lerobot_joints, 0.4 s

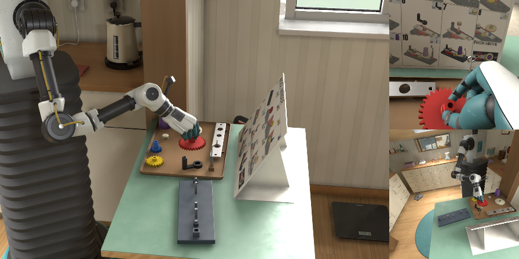R joints -6 31 111 3 -67 77, 450 -408 108, 34 20 -92, 57 -82 3, 5, tips 15 32 124, 16 59 125, 7 44 65, -10 41 57, -21 41 52. Torso joints 447. Base. Camera -222 -1996 1130, 34 80 -50, 92 -39 0
{"j1.pos": -6.4, "j2.pos": 31.5, "j3.pos": 110.7, "j4.pos": 3.0, "j5.pos": -66.7, "j6.pos": 76.7, "grip.pos": 5, "thumb_x.pos": 14.7, "thumb_y.pos": 31.8, "thumb_z.pos": 124.3, "index_x.pos": 15.6, "index_y.pos": 58.9, "index_z.pos": 125.2, "middle_x.pos": 6.7, "middle_y.pos": 43.9, "middle_z.pos": 64.9, "ring_x.pos": -9.7, "ring_y.pos": 40.9, "ring_z.pos": 57.0, "little_x.pos": -21.4, "little_y.pos": 40.8, "little_z.pos": 52.1, "t1.pos": 446.8, "forward.pos": 0.0, "left.pos": 0.0, "turn_left.pos": 0.0}

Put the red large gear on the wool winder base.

{"j1.pos": -9.0, "j2.pos": 42.1, "j3.pos": 109.4, "j4.pos": 0.4, "j5.pos": -78.0, "j6.pos": 103.1, "grip.pos": 0, "thumb_x.pos": 17.0, "thumb_y.pos": 52.6, "thumb_z.pos": 117.2, "index_x.pos": 18.9, "index_y.pos": 40.1, "index_z.pos": 118.0, "middle_x.pos": 6.7, "middle_y.pos": 44.9, "middle_z.pos": 62.9, "ring_x.pos": -9.8, "ring_y.pos": 41.0, "ring_z.pos": 56.6, "little_x.pos": -21.4, "little_y.pos": 41.7, "little_z.pos": 51.1, "t1.pos": 446.8, "forward.pos": 0.1, "left.pos": 0.1, "turn_left.pos": 0.0}
